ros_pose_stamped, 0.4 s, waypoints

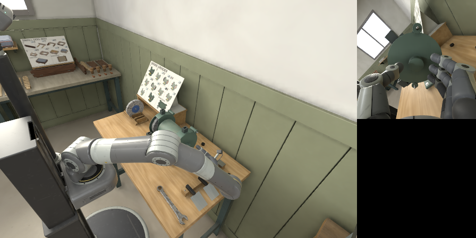R 549 -160 172, 5 100 -4, 70 -6 -71, 65, tips 0 -45 176, 30 43 178, 0 43 178, -30 43 178. Base. Camera 34 -645 882, 52 62 -58, 79 -61 5
pose: {position: {x: 0.5491, y: -0.1596, z: 0.1716}, orientation: {x: -0.674, y: -0.258, z: -0.278, w: 0.634}}
gripper: {position: 0.0647}
thumb: {thumb_x: 0.0000, thumb_y: -0.0451, thumb_z: 0.1756}
index: {index_x: 0.0303, index_y: 0.0428, index_z: 0.1778}
middle: {middle_x: 0.0000, middle_y: 0.0429, middle_z: 0.1778}
ring: {ring_x: -0.0303, ring_y: 0.0427, ring_z: 0.1782}
base: {forward: 0.0000, left: 0.0000, turn_left: 0.000}

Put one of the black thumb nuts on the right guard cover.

pose: {position: {x: 0.5514, y: -0.1724, z: 0.1645}, orientation: {x: -0.737, y: -0.218, z: -0.250, w: 0.589}}
gripper: {position: 0.0421}
thumb: {thumb_x: 0.0000, thumb_y: -0.0356, thumb_z: 0.1757}
index: {index_x: 0.0303, index_y: 0.0341, index_z: 0.1778}
middle: {middle_x: 0.0000, middle_y: 0.0338, middle_z: 0.1779}
ring: {ring_x: -0.0303, ring_y: 0.0333, ring_z: 0.1782}
base: {forward: 0.0001, left: 0.0000, turn_left: 0.000}
